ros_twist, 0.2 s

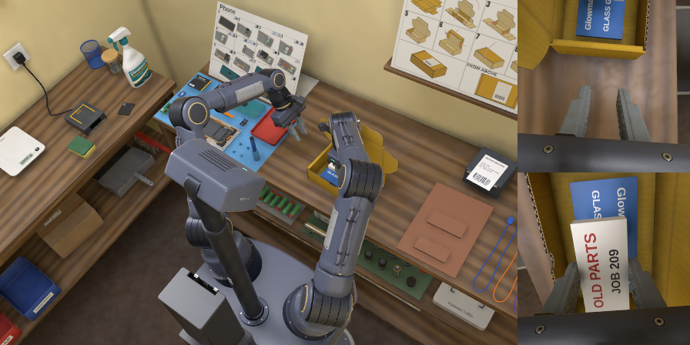R 507 21 94, 0 -1 -100, 99 -10 0, 46. L 521 202 140, -4 -42 -91, -100 10 0, 26. Base. Camera -317 -519 1511, 38 44 -81, 60 -79 -15

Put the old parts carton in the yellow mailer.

right_twist: {linear: {x: 0.002, y: 0.007, z: -0.010}, angular: {x: 0.00, y: 0.00, z: 0.00}}
right_gripper: {position: 0.037}
left_twist: {linear: {x: 0.000, y: 0.000, z: 0.000}, angular: {x: 0.00, y: 0.00, z: 0.00}}
left_gripper: {position: 0.026}
cmd_vel: {linear: {x: 0.000, y: 0.000}, angular: {z: 0.00}}
